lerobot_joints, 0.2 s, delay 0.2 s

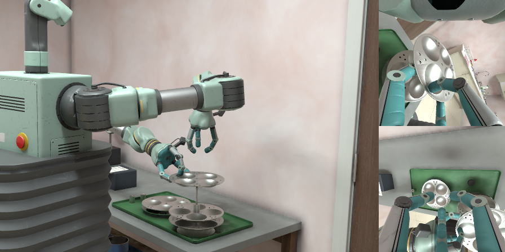R joints 97 36 -94 90 -112 87 -19, 591 -149 247, 20 22 -96, -64 -71 -29, 36, tips 0 -26 147, 23 13 146, -22 13 147. L joints 80 15 -106 88 -16 24 -103, 456 -192 194, -14 -94 -30, -4 -30 95, 52, tips 0 -19 123, 34 -24 146, -34 -24 146. Torso joints 430. Base. Camera -832 -1182 594, 79 60 -15, 61 -79 2
{"right_j1.pos": 97.5, "right_j2.pos": 35.9, "right_j3.pos": -94.4, "right_j4.pos": 90.4, "right_j5.pos": -111.6, "right_j6.pos": 86.6, "right_j7.pos": -18.8, "right_grip.pos": 25, "right_thumb_x.pos": 0.0, "right_thumb_y.pos": -25.7, "right_thumb_z.pos": 146.6, "right_index_x.pos": 22.6, "right_index_y.pos": 12.9, "right_index_z.pos": 146.2, "right_middle_x.pos": -22.5, "right_middle_y.pos": 13.1, "right_middle_z.pos": 146.9, "left_j1.pos": 79.7, "left_j2.pos": 14.5, "left_j3.pos": -106.1, "left_j4.pos": 88.0, "left_j5.pos": -15.6, "left_j6.pos": 24.2, "left_j7.pos": -103.2, "left_grip.pos": 36, "left_thumb_x.pos": 0.0, "left_thumb_y.pos": -19.0, "left_thumb_z.pos": 122.7, "left_index_x.pos": 33.6, "left_index_y.pos": -23.8, "left_index_z.pos": 146.5, "left_middle_x.pos": -33.7, "left_middle_y.pos": -24.2, "left_middle_z.pos": 146.2, "t1.pos": 430.0, "forward.pos": 0.0, "left.pos": 0.0, "turn_left.pos": 0.0}

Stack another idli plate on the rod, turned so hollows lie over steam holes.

{"right_j1.pos": 97.5, "right_j2.pos": 35.9, "right_j3.pos": -94.4, "right_j4.pos": 90.5, "right_j5.pos": -111.6, "right_j6.pos": 86.5, "right_j7.pos": -18.8, "right_grip.pos": 26, "right_thumb_x.pos": 0.0, "right_thumb_y.pos": -25.3, "right_thumb_z.pos": 146.5, "right_index_x.pos": 22.4, "right_index_y.pos": 13.2, "right_index_z.pos": 146.1, "right_middle_x.pos": -23.1, "right_middle_y.pos": 12.9, "right_middle_z.pos": 146.9, "left_j1.pos": 78.4, "left_j2.pos": 14.1, "left_j3.pos": -105.8, "left_j4.pos": 87.1, "left_j5.pos": -16.1, "left_j6.pos": 24.1, "left_j7.pos": -103.8, "left_grip.pos": 35, "left_thumb_x.pos": 0.0, "left_thumb_y.pos": -26.0, "left_thumb_z.pos": 113.9, "left_index_x.pos": 32.1, "left_index_y.pos": -16.2, "left_index_z.pos": 145.9, "left_middle_x.pos": -32.0, "left_middle_y.pos": -16.4, "left_middle_z.pos": 145.6, "t1.pos": 430.0, "forward.pos": 0.0, "left.pos": -0.1, "turn_left.pos": 0.0}
